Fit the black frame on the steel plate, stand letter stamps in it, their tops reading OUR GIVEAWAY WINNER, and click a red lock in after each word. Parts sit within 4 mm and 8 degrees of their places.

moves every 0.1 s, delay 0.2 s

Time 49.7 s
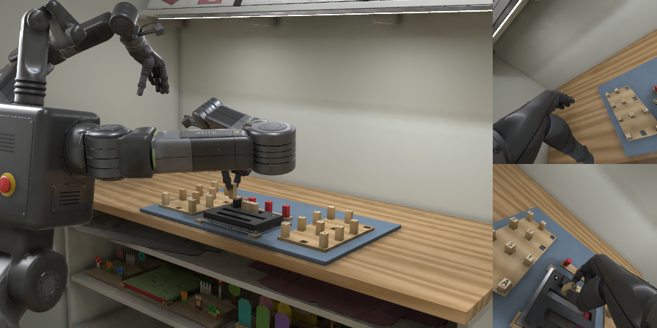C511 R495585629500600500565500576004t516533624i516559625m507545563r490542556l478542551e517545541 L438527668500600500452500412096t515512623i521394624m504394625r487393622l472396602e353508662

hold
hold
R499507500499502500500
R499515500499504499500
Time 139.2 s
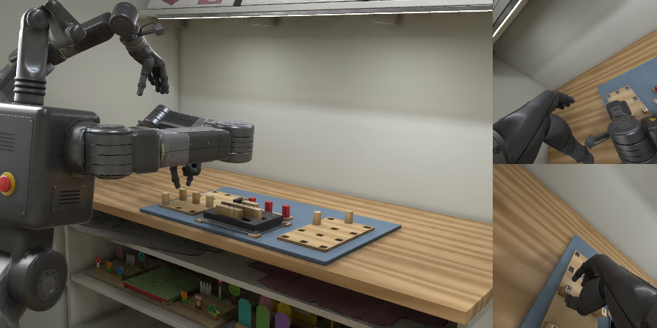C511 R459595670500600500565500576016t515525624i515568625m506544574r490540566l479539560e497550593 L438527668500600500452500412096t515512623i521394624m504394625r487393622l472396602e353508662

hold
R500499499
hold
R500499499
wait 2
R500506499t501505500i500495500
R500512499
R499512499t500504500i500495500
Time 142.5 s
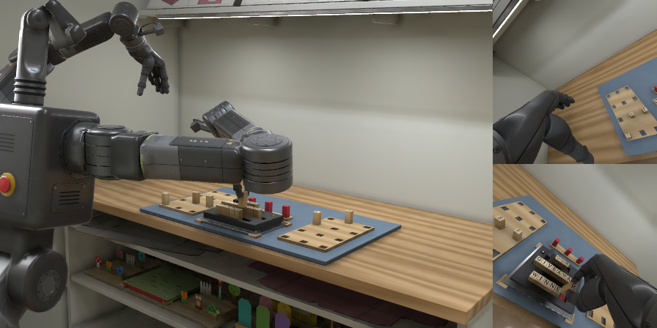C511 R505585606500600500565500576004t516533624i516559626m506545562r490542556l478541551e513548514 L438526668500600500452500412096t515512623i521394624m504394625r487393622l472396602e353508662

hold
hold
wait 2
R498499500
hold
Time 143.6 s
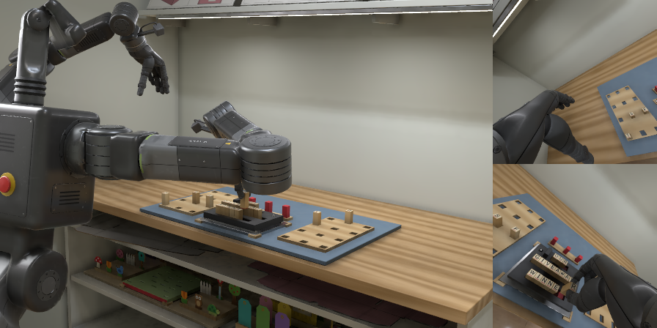C511 R505585606500600500566500575004t516533624i516559626m506545562r490543556l478541551e513548512 L438527668500600500452500412096t515512623i521394624m504394625r487393622l472396602e353508662

R500514500501504500500
R498518500
R496516501
R497516501
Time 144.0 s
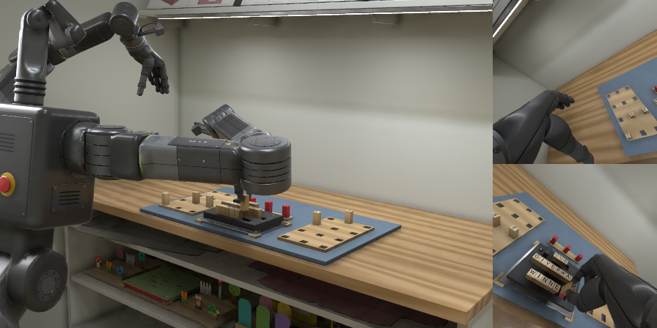C511 R505588606500600501568499574004t516533624i516559626m506545562r490543556l478541551e513548512 L438527668500600500452500412096t515512623i521394624m504394625r487393622l472396602e353508662

R498515501
R498513500
R498509500
hold
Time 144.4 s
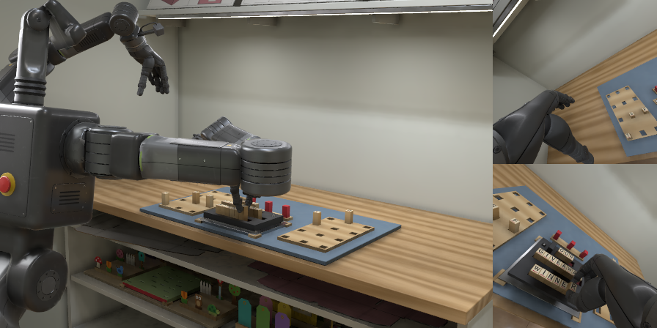C511 R505595606500600501568499573004t516533624i516559626m506545562r490543556l478541551e513549512 L438527668500600500452500412096t515512623i521394624m504394625r487393622l472396602e353508662

R499500500
hold
hold
Rt501505499i501495499
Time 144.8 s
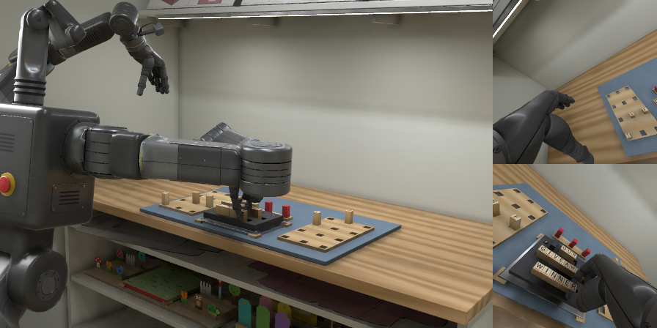C511 R504598606500600501568499573004t516533624i516559625m506545562r490543556l478541551e513550513 L438526668500600500452500412096t515512623i521394624m504394625r487393622l472396602e353508662

R499498500t499500500i500500501
Rt500499500i500501500
Rt500498500i500501499
R499499499t500498500i499502499
R498497498t500498500i499503500
R498492498t500494500i499507500m500499504r500498504l500500502
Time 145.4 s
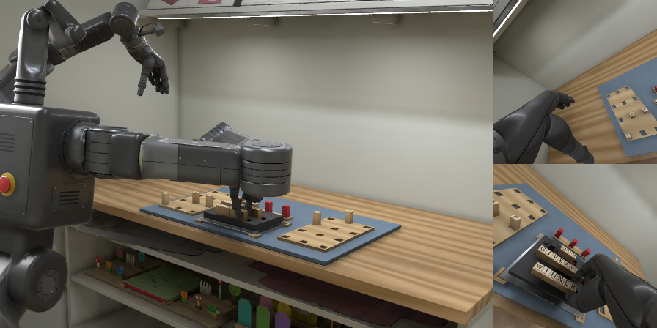C511 R504598606500600501568499573007t516530624i517560626m506545562r490543556l478541551e513550513 L438527668500600500452500412096t515512623i521394624m504394625r487393622l472396602e354508662

R498486499t500496500r500499504l500499503
R500483503m500499507r500498507l501498506
R504484510500499500500m500500504
R511489523500498500500m500500502r500500503l500500503
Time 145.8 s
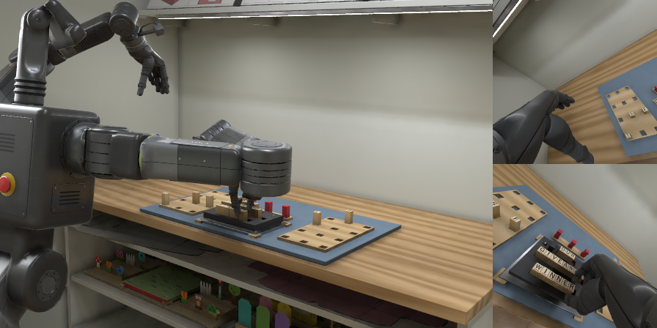C511 R504595606500600501568499573015t515526624i515566625m506544565r490542559l478541553e513549512 L438527668500600500452500412096t515512623i521394624m504394625r487393622l472396602e354508662

R517495535m500500502r500500502l500500502e508499532
R521500543499499500500r500500502l500500502e509499538
R523501546m500500502
R524501547500498499500m500500502r500500501
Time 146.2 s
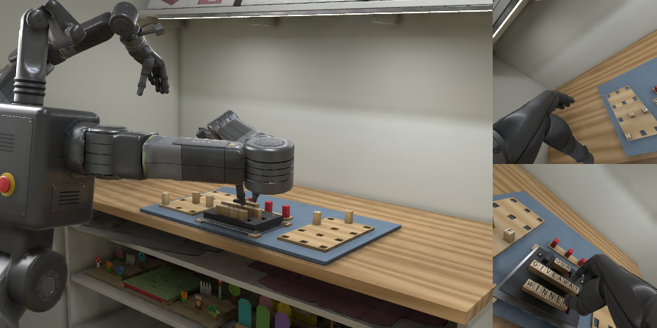C511 R509591614500600501567499574016t515525624i515568625m506544569r490541564l478540558e515549520 L438526668500600500452500412096t515512623i521394624m504394625r487393622l472396602e353508662

R523502545m500500502
R518507535501499500500m500500502
R511510524501499500500m500500502
R505508511
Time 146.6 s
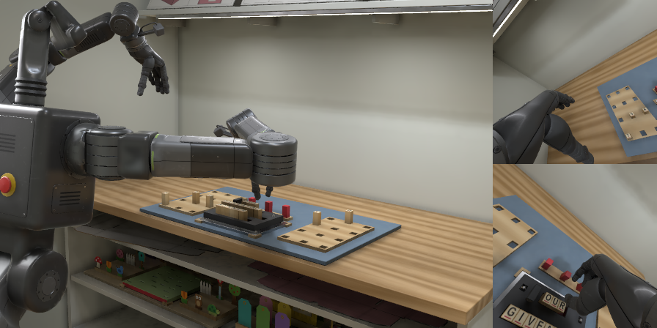C511 R519592633500600500565500576015t515525624i515568625m506543572r490541565l478539559e517550537 L438527668500600500452500412096t515512623i521394624m504394625r487393622l472396602e354508662

hold
hold
hold
hold
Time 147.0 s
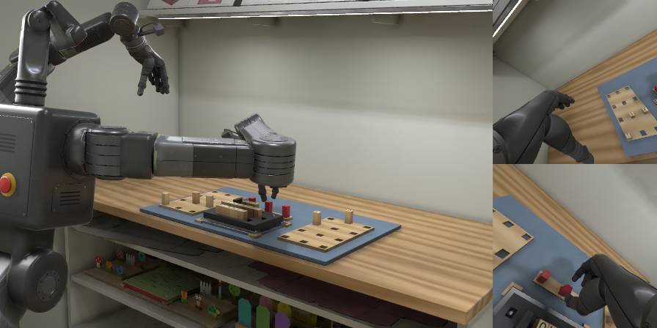C511 R522596640500600500565500576015t515525624i515568625m507543574r490541566l478539559e517551542 L438527668500600500452500412096t515512623i521394624m504394625r487393622l472396602e354508662

R499505500t500505500i500495500
R499511500
R499511500i500495500
R499506500t499504500i500495500
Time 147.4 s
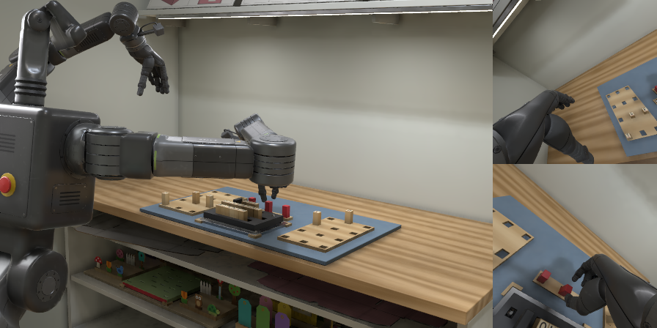C511 R522596640500600500565500576014t515526624i515567626m507543574r490541566l478539559e517552542 L438526668500600500452500412096t515512623i521394624m504394625r487393622l472396602e354508662

R499502500i500495500
Rt500504500i501494500
Rt501505499i501493498
R499498499t502520493i503481492m500500498r500500498l501500498
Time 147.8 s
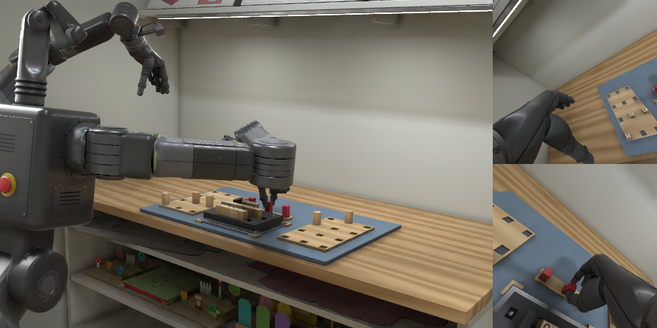C511 R522600640500600500565500576006t515531624i515561626m507543574r490541566l478539559e517553542 L438527668500600500452500412096t515512623i521394624m504394625r487393622l472396602e354508662

R499494499t504533485i506470484m500500497r500500497
R498487499500501500500t505536482i507467481m500500497r500500497l501500497
R498477500t505536482i507466481m500500497r500500497e500490503
R498471498500501500500m500500497r500500497l500500498
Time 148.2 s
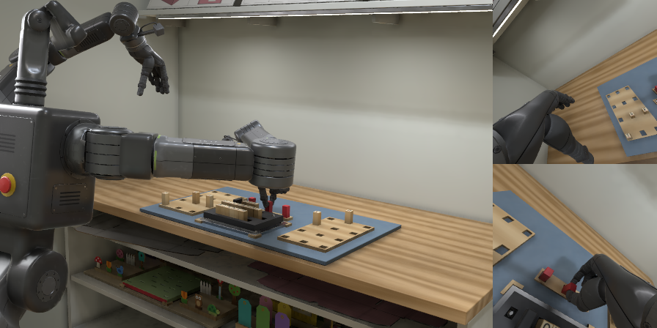C511 R522600640500600500565500576003t515533624i516558625m507544572r490541564l479540558e517553542 L438527668500600500452500412096t515512623i521394624m504394625r487393622l472396602e354508662

R496468490500502499500m500500497r500500497l500500498
R492471479i507465480m500500497r500500497l500501498
R488480470500501500500
R487491464500501500500m500500497r500501498l500501498
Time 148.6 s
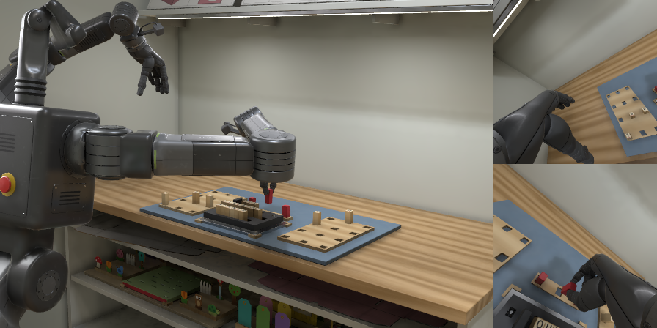C511 R522590638500600500566500575002t515534624i516558625m507544568r490540560l479540555e517549541 L438527668500600500452500412096t515512623i521394624m504394625r487393622l472396602e353508662

R488498466499502500500
R490499473m500500497r500501498l500501498
R493499485
hold
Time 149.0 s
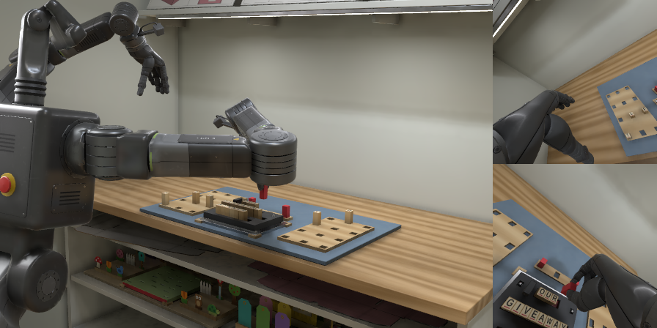C511 R517585625501600501568499573002t515534624i516558625m507544565r490541558l478541552e517548530 L438526668500600500452500412096t515512623i521394624m504394625r487393622l472396602e354508662

Rm500501499r499501499
R499499500
hold
R499503499501500500500
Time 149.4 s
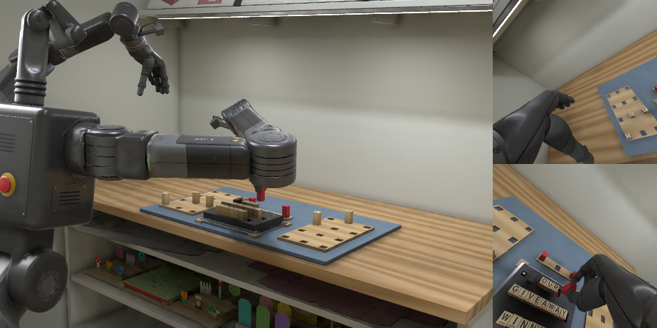C511 R516585622500600500568500573002t515534624i516558625m507544563r490542556l478542551e516548527 L438527668500600500452500412096t515512623i521394624m504394625r487393622l472396602e354508662

R498510499502500500500
R498515500503500499500
R497514501
R497510501
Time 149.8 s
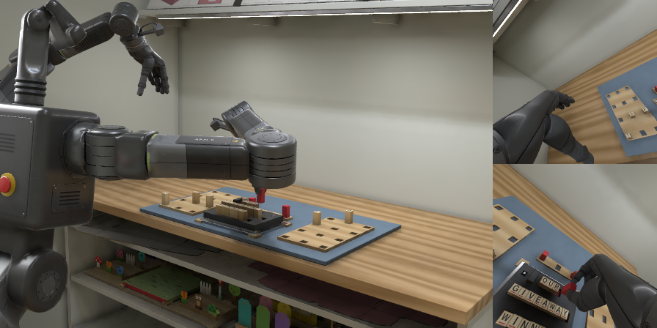C511 R516587621500600501568499573002t515534624i516558625m507545563r490542556l478542551e516549526 L438527668500600500452500412096t515512623i521394624m504394625r487393622l472396602e354508662

R497506501
R498506501
R498507500
R499506499
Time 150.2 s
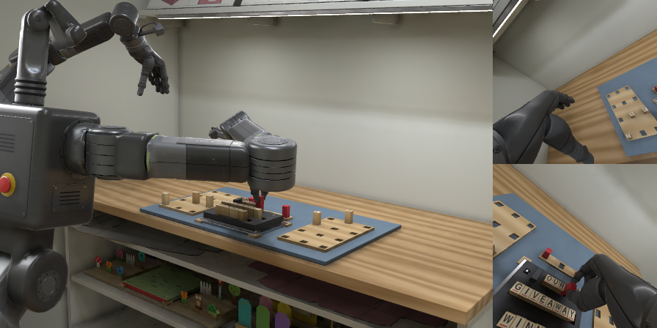C511 R515592622501600503568497573002t515534624i516558625m507545563r490542556l478542551e516550525 L438527668500600500452500412096t515512623i521394624m504394625r487393622l472396602e354508662

R499503499
hold
hold
hold
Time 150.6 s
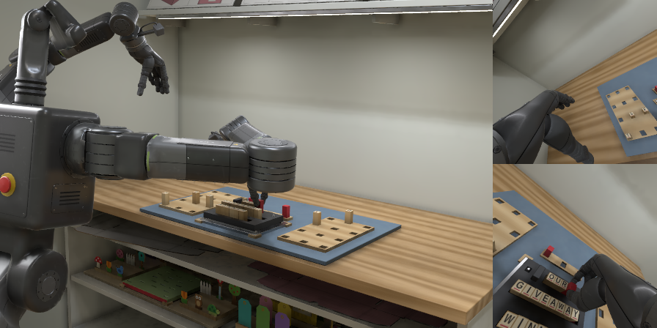C511 R515595622501600503568497573002t515534624i516558625m507545563r490542556l478542551e516551525 L438527668500600500452500412096t515512623i521394624m504394625r487393622l472396602e354508662

R499501500
R499505500
R499507500
R499507500
R499509499
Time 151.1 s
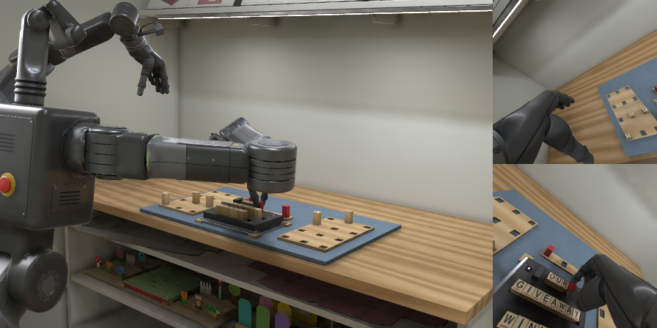C511 R515596622501600503568497573002t515534624i516558625m507545563r490542556l478542551e516551525 L438527668500600500452500412096t515512623i521394624m504394625r487393622l472396602e354508662

R499511499
hold
R499509499
R499505499
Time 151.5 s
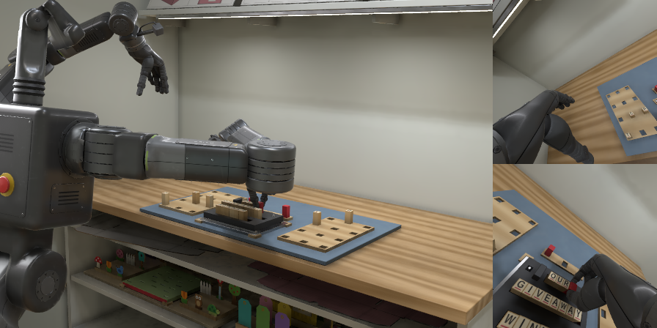C511 R515596622501600504568496573002t515534624i516558625m507545563r490542556l478542551e516551525 L437526668500600500452500412096t515512623i521394624m504394625r487393622l472396602e354508662

R499501499e500496501
R499500499
hold
hold
